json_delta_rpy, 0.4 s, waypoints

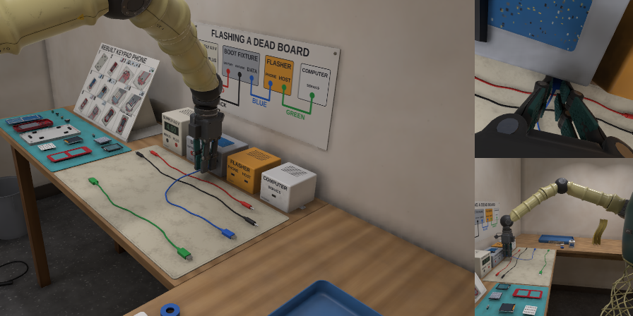R 923 -235 846, 0 0 -100, -18 -98 0, 15. Camera 74 -952 1371, 74 53 -41, 59 -80 4

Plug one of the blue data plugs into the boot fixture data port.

{"arm": {"position": {"x": 9.7, "y": -2.0, "z": 0.5}, "rotation": {"roll": -0.1, "pitch": -0.3, "yaw": 0.0}, "grip": 0.00}}
